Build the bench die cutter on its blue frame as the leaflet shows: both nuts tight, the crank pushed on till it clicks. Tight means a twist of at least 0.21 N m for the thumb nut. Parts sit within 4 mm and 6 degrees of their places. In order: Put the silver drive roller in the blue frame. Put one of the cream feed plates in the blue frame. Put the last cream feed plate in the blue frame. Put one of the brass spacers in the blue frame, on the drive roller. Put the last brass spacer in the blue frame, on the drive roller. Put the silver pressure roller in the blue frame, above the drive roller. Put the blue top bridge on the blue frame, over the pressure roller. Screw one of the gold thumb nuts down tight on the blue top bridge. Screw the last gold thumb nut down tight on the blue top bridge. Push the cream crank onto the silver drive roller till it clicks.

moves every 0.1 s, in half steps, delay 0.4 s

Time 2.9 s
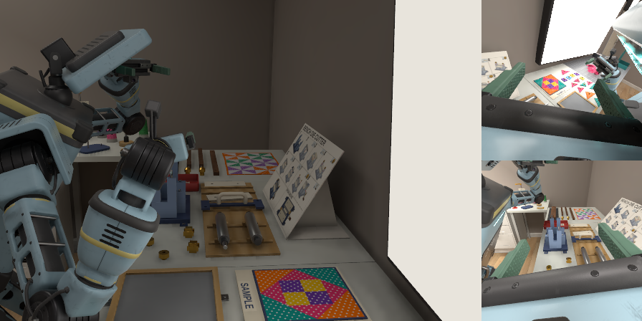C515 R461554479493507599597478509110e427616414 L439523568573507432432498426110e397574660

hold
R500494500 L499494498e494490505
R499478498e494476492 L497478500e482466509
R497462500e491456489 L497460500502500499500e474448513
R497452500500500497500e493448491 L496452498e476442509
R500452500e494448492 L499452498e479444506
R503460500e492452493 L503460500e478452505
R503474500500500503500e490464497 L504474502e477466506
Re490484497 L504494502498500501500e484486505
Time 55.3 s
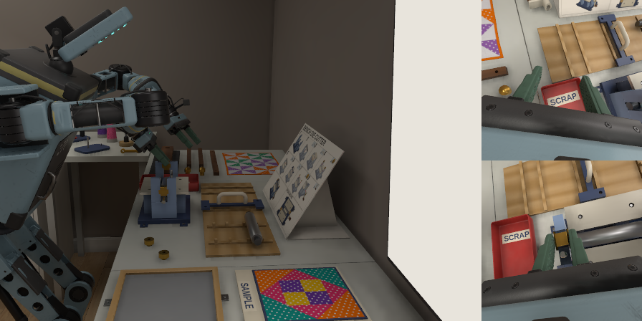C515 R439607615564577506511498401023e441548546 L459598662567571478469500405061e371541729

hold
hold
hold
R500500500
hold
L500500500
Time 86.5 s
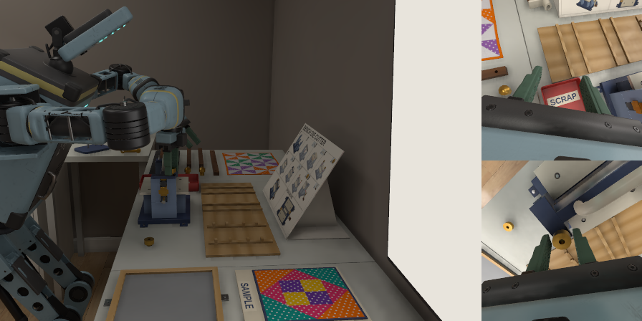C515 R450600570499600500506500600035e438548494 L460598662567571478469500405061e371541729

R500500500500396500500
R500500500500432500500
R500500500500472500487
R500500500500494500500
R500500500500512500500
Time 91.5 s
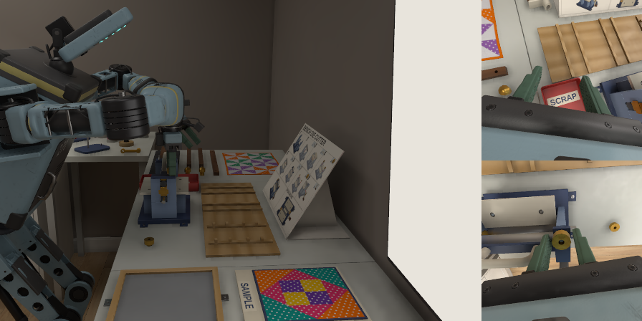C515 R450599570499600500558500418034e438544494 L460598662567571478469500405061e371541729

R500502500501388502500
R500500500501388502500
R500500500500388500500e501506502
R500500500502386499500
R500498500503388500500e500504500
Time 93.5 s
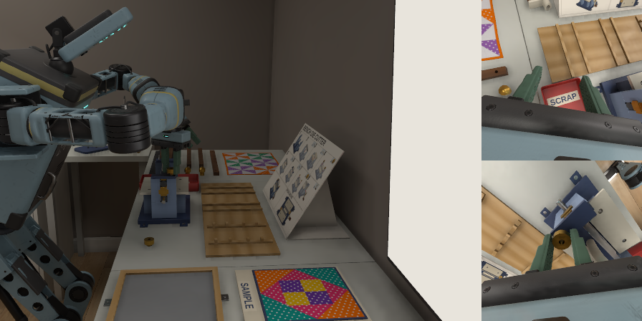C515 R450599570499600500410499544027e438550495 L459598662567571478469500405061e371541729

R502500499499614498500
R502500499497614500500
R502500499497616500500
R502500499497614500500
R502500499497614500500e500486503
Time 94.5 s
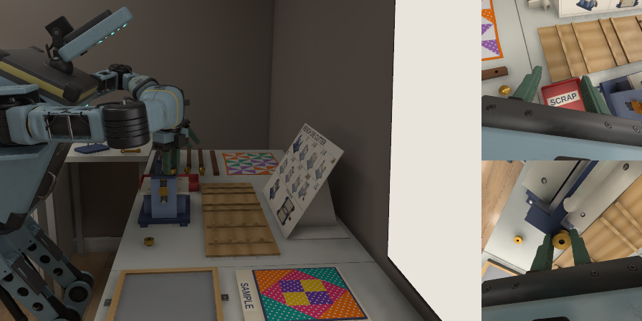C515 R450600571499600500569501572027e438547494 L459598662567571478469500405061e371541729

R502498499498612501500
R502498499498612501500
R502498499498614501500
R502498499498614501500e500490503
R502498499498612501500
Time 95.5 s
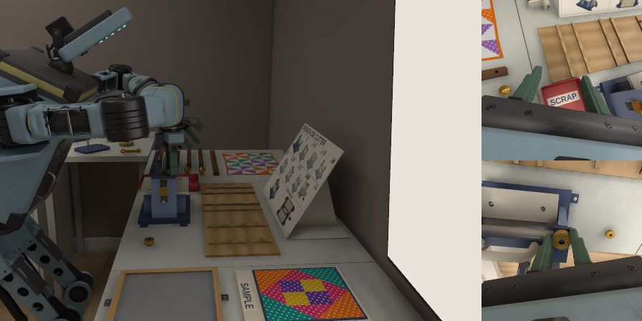C515 R450600570499600500512500401027e438544494 L459598662567571478469500405061e371541729

R502498499497614500500e498484501
R502498499498614501500
R502498499498606501500
R502498499498564501500
R502498499498522501500
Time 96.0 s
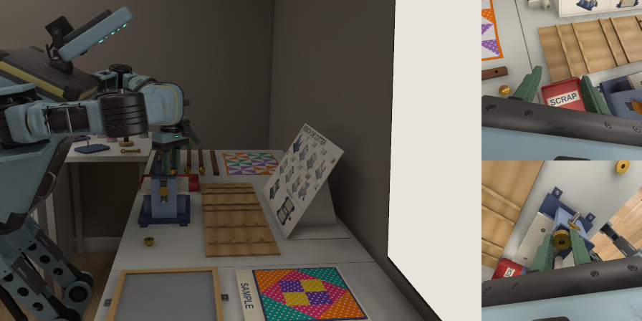C515 R450600570499600500425499434027e437541494 L460598662567571478469500405061e371541729

hold
hold
R502498499498498501510
R502498499498488501508
R502498499498450501500e501496504
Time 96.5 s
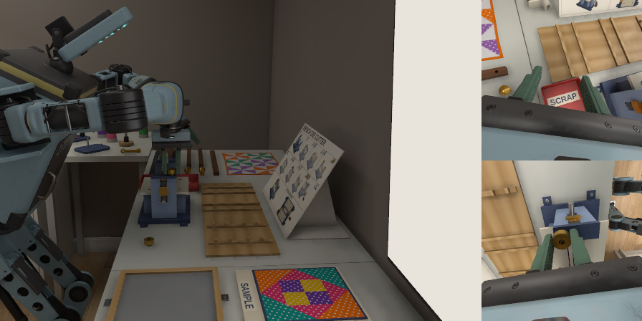C515 R450600570499600500402499479027e437540494 L459598662567571478469500405061e371541729

R498500501498412501500
R498500501500392500500
R500500500501388502500
R500500500501388502500
R500500500502388499500e500502500
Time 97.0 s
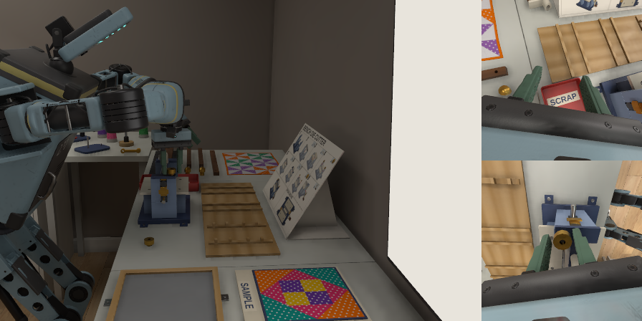C515 R450599570499600500416499446035e437539495 L460598662567571478469500405061e371541729

R500500500502386499500
R500500500500386500500
R500502500500388500500
R500500500503388500500
R500500500501388502500e500506497
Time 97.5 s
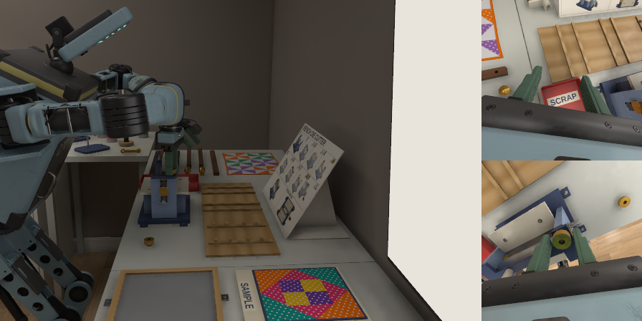C515 R450599570499600500518500402035e438542495 L459598662567571478469500405061e371541729

R500500500500386500500
R500498500502388499500
R500500500503388500500e500506500
R500500500500386500500
R500500500500386500500
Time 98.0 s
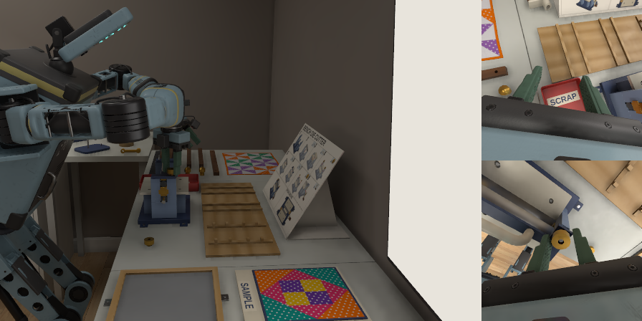C515 R450599570499600499595501469035e438545495 L460598662567571478469500405061e371541729

R500502500500388500500e501508502
R500500500501388502500
R500500500501388502500e500502500
R500500500502386499500
R500500500502386499500
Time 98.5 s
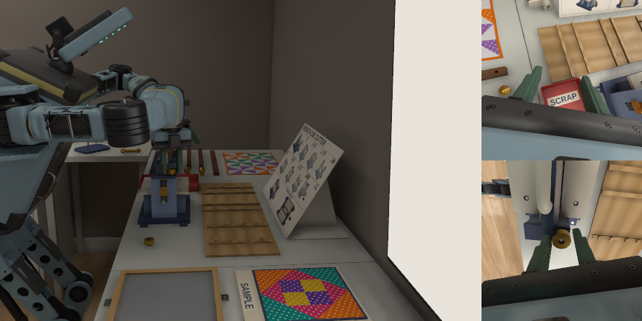C515 R450600570499600499579501561035e438547495 L460598662567571478469500405061e371541729

R500500500501388502500
R500500500500388500500e500500500
R500500500500388500500
R500500500500388500500
R500500500500396500500
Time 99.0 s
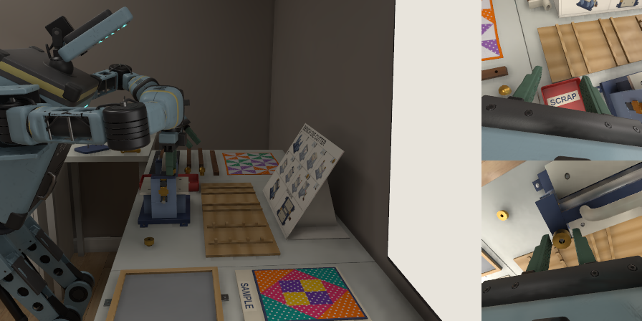C515 R450599570498600500484500599035e438549494 L460598662567571478469500405061e371541729

R500500500500432500500
R500500500500470500485
R500500500500496500500
R500500500500514500500
R502500499500552500500
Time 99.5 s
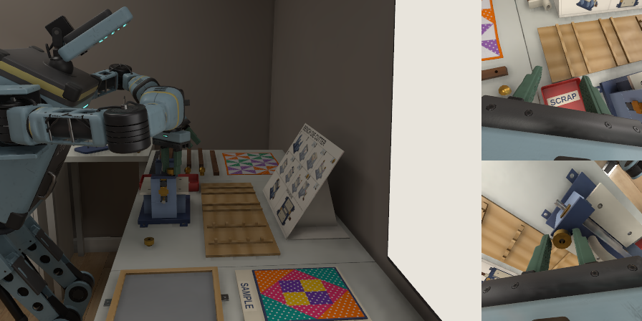C515 R450599570499600499411499546035e438550495 L460598662567571478469500405061e371541729

R502500499500592500500e499490498
R502500499500610500500
R502500499499614498490
R502500499497614500500
R502500499497612500500e500490500
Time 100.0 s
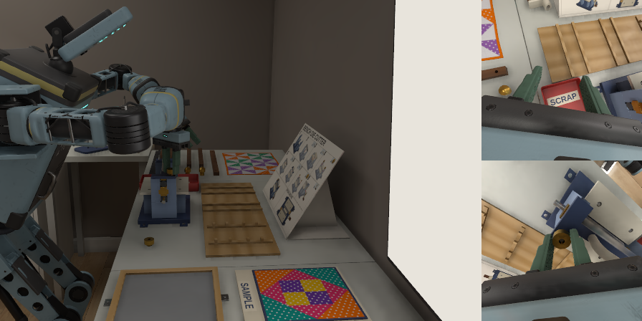C515 R450599570498600500432499574027e438549495 L459598662567571478469500405061e371541729

R502500499497612500500
R502500499497612500500
R502500499497612500500e500488503
R502500499497612500500
R502500499497612500500
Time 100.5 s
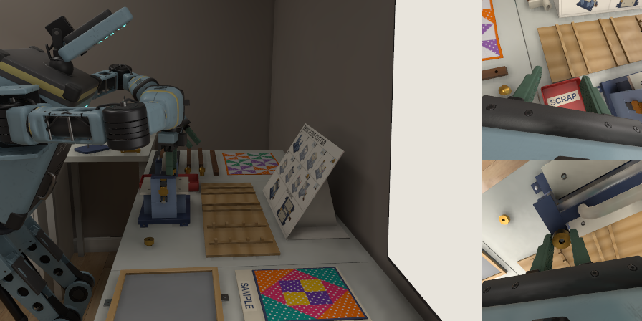C515 R450599570498600500543501590026e438548494 L459598662567571478469500405061e371541729

R502500499497612500500
R502500499498614501500e500488503
R502498499498614501500
R502498499498612501500
R502498499498612501500
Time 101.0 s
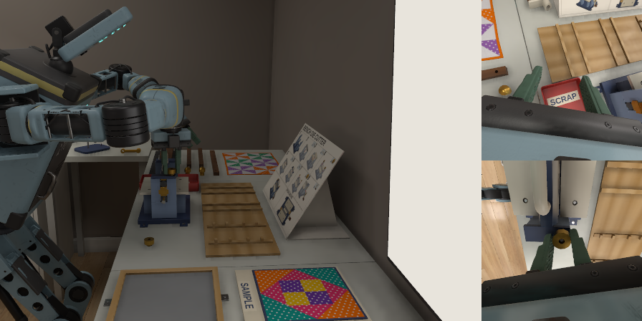C515 R450600570499600500599501517026e438547494 L459598662567571478469500405061e371541729

R502498499498612501500e500490503
R502498499498612501500
R502498499498614501500
R502498499498614501500e498484501
R502498499497612500500
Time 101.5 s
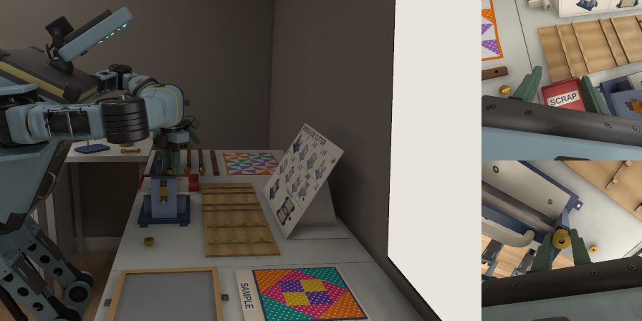C515 R450600570499600500562501421026e438544494 L459598662567571478469500405061e371541729

R502498499497612500500
R502498499497612500500
R502498499497614500500
R502498499497614500500e499484506
R502498499497606500500
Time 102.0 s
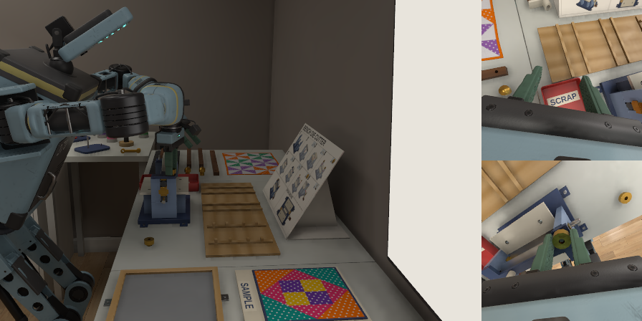C515 R450600571498600500460500408026e437542494 L459598662567571478469500405061e371541729

R502498499498564501500
R502498499498522501500
R502498499498504501500
hold
R502498499498498501510
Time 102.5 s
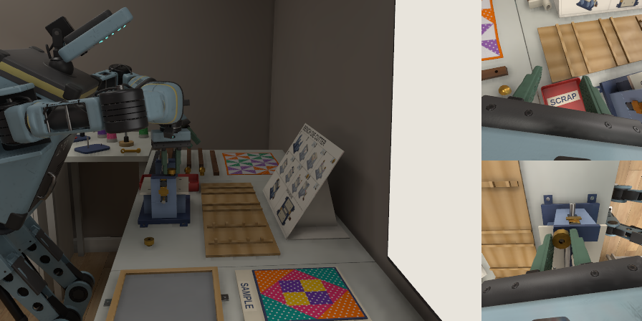C515 R450600571499600500403499476026e437539494 L459598662567571478469500405061e371541729

R502498499498496501508
R500498500498488501500
R500500500500452500500
R500500500500412500500
R500500500500394500500e501504502
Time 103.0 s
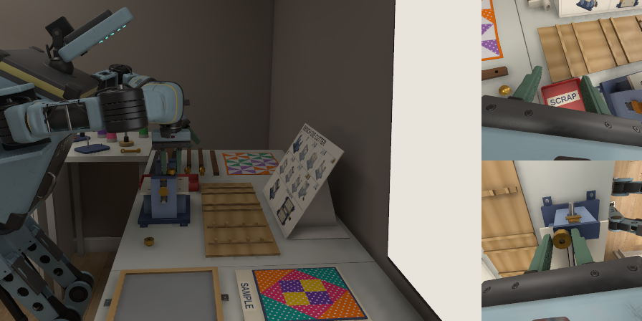C515 R450599570499600500403499477034e437539495 L460598662567571478469500405061e371541729

R500500500501390502500
R500500500501388502500
R500502500500388500500
R500500500502388499500e501508502
R498500501503388500500
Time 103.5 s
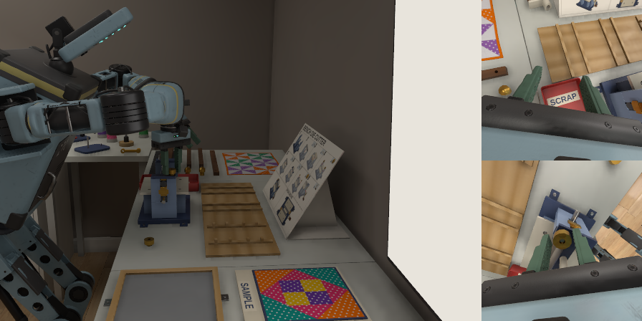C515 R450599570498600500446499416034e437541495 L460598662567571478469500405061e371541729

R500500500501388502500
R500500500500388500500e501506502
R500500500502388499500
R500500500502388499500
R500500500500388500500e501506502
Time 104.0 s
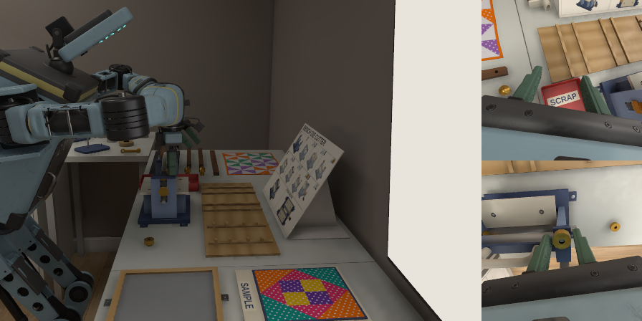C515 R450599570498600500548501412034e438544495 L459598662567571478469500405061e371541729

R500500500501388502500
R500500500501388502500
R500500500500388500500e501504502
R500500500502388499500
R500500500501388502500
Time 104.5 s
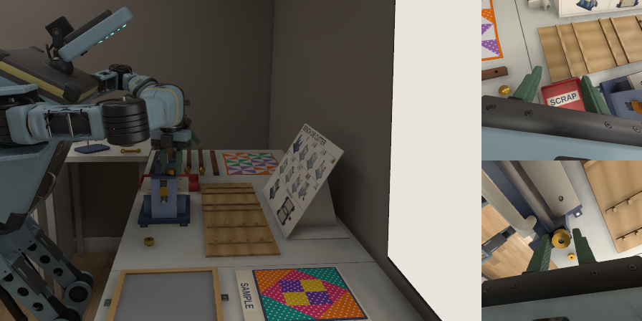C515 R450599570498600500599502511034e438546495 L460598662567571478469500405061e371541729

R500500500500388500500e500502500
R500500500500388500500
R500500500501388502500
R500502500501388502500
R500500500502388499500e500502500
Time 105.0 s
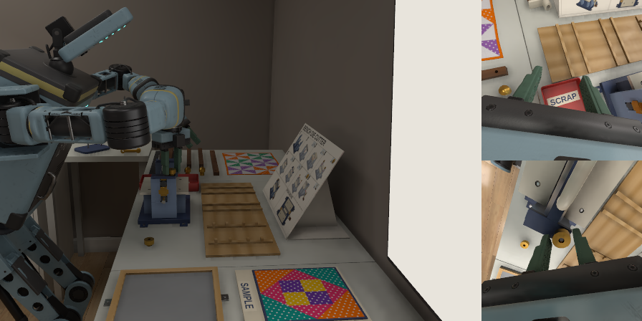C515 R450599570499600499548501588034e438548495 L460598662567571478469500405061e371541729

R500500500502388499500
R500500500500386500500
R500500500500396500500
R500500500500432500500
R500500500500472500485
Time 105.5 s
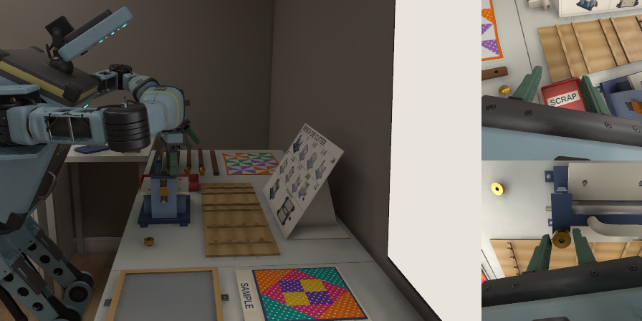C515 R450599571499600500446499584034e438549495 L460598662567571478469500405061e371541729

R500500500500496500500
R500500500500512500500
R502500499500552500500e499490498
R502500499500592500500
R502500499498608501491
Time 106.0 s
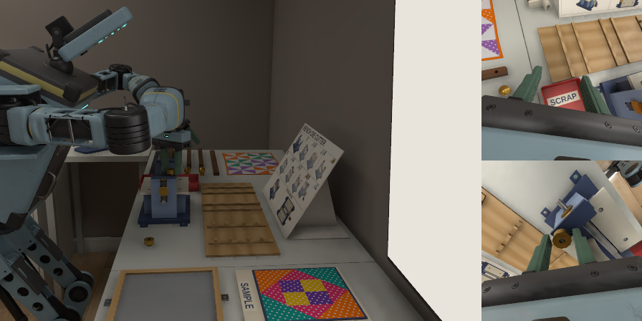C515 R450599571499600500411499546027e438551495 L460598662567571478469500405061e371541729

R502500499498610501500
R502500499497610500500e500490500
R500500500497610500500
R500500500497610500500
R500500500497610500500
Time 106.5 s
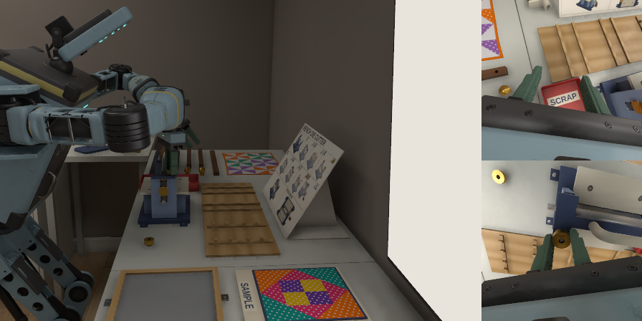C515 R450599571498600500470499595026e438549495 L459598662567571478469500405061e371541729

R500500500497610500500e500486503
R500500500497610500500
R500498500498610501500
R500498500498610501500
R500498500498610501500
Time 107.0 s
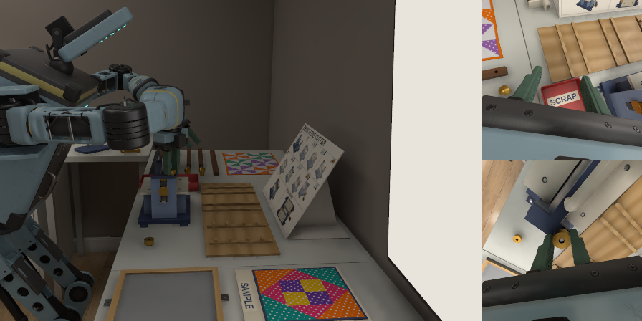C515 R450600570499600500568501574026e438547494 L460598662567571478469500405061e371541729

R500498500498610501500e500486503
R501498502498610501500
R503498500498610501500
R503498500500610500500
R503498500499612498500
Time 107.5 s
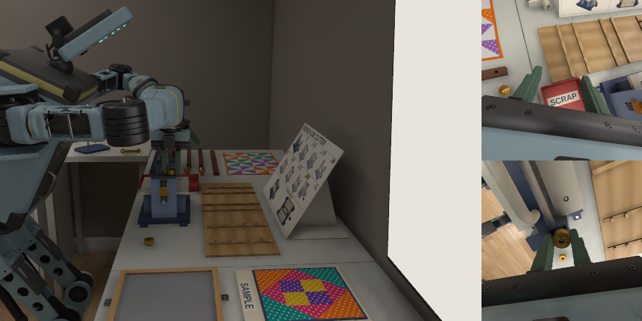C515 R450600570499600500598501478026e438545494 L460598662567571478469500405061e371541729

R503498500497614500500e500488503
R502498499498614501490
R499500498500612500490
R499500498499610498490e498488501
R500500500499594498500
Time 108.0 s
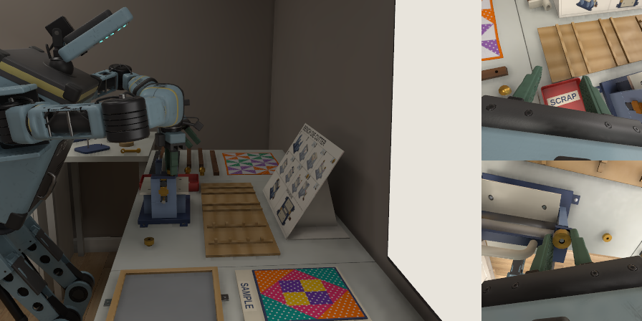C515 R450600571498600499530500405027e438543495 L460598662567571478469500405061e371541729

R500500500498574501500
R500500500498562501500
R500500500500550500500
R500500500500528500500
hold
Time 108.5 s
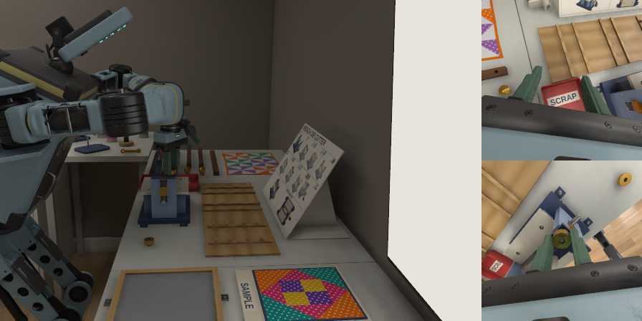C515 R450600570498600500444499417027e437541495 L460598662567571478469500405061e371541729

hold
R500500500500530500500
R500500500500552500500e498490501
R500500500500538500500
R500500500498516501500
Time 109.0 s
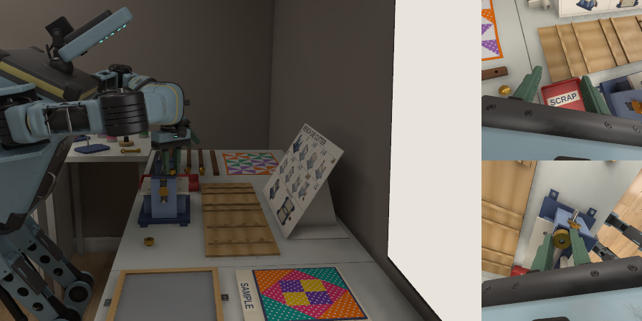C515 R450600570498600500427499432026e437541494 L460598662567571478469500405061e371541729

hold
hold
R501500502500502500510
R501500502500502500509
R500500500
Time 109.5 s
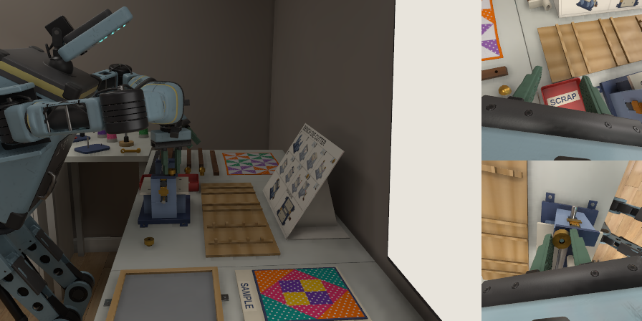C515 R450600570498600500413499451027e437540495 L460598662567571478469500405061e371541729

hold
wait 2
R499474498500496500500
R497452492500490500504
R492460471500480500500
R486482444500466500500
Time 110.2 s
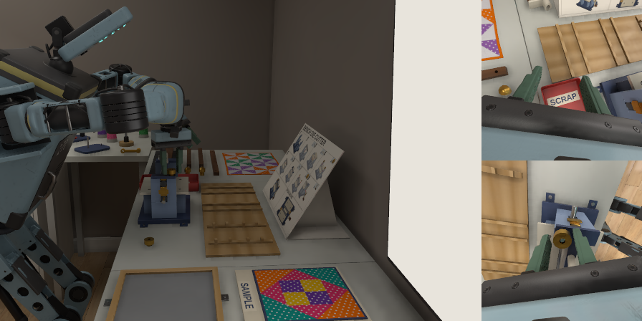C515 R450600570499600500412499452036e437540495 L460598662567571478469500405061e371541729

R483510424500448500500
R480532414499436498500
R479548412499428498500
R480556417500422500500e446536423
R482564422500422500500e444532430
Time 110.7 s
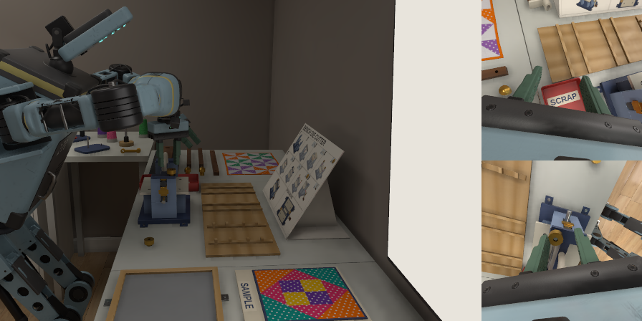C515 R447593559499600500428499430040e432539484 L460598662567571478469500405061e371541729

R484570428500424500500e446532441
R486576437500428500500
R489578447500438500500
R491572466500454500500
R495552484499470498500
